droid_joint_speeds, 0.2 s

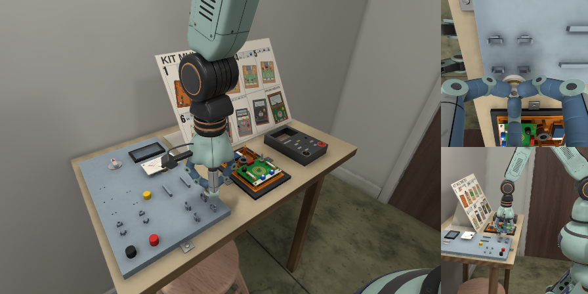R joints -12 30 124 -3 19 37, 377 89 37, 0 1 -100, 92 -39 0, 10, tips 0 -13 132, 11 6 132, -11 6 131. Torso joints 290. Camera 33 255 399, 73 -40 -55, -49 -87 -1

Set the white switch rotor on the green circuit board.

[0.58, -0.01, -0.03, 0.22, 0.03, -0.79, 1.00, 0.000, 0.000, 0.000, 0.000, 0.000, 0.000, 0.000, 0.000, 0.000, 0.000]
